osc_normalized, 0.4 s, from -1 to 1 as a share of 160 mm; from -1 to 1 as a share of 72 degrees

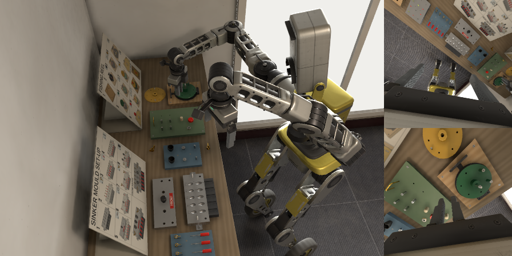R 291 -530 920, 0 0 -100, -81 -58 0, 17. L 446 40 1303, 0 0 -100, 0 -100 0, 110. Base. Camera 861 649 2166, -31 -58 -76, -86 50 -3

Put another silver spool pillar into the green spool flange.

[0.409, 0.341, -0.112, 0.000, 0.000, 0.000, 0.70, 0.000, 0.000, 0.000, 0.000, 0.000, 0.000, -1.00, 0.000, 0.000, 0.000]
